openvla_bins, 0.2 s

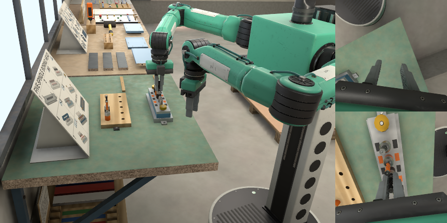R -38 -103 1457, -3 89 46, 98 -6 18, 9. L 82 -4 1131, -4 89 45, -42 40 -82, 42. Base. Camera 675, 4 -89 -46

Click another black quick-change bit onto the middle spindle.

128 124 126 128 128 128 0 128 128 128 128 128 128 97 128 128 128
